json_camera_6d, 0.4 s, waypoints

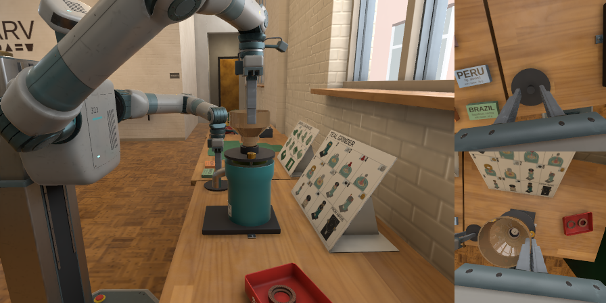R 68 -91 771, 2 97 24, 0 24 -97, 4. L -38 99 1210, 1 97 24, -1 24 -97, 51. Base. Camera 449, -2 -97 -24
{"right": {"position": [0.068, -0.091, 0.771], "rotation": [1.000, -0.015, -0.004, 0.000, 0.239, -0.971], "gripper": 0.004}, "left": {"position": [-0.038, 0.099, 1.210], "rotation": [1.000, -0.011, -0.012, -0.009, 0.241, -0.971], "gripper": 0.051}, "base": [0.000, 0.000, 0.000]}

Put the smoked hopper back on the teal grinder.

{"right": {"position": [0.068, -0.080, 0.774], "rotation": [1.000, -0.014, -0.004, -0.001, 0.241, -0.971], "gripper": 0.000}, "left": {"position": [-0.038, 0.099, 1.210], "rotation": [1.000, -0.011, -0.012, -0.009, 0.241, -0.970], "gripper": 0.051}, "base": [0.000, 0.000, 0.000]}
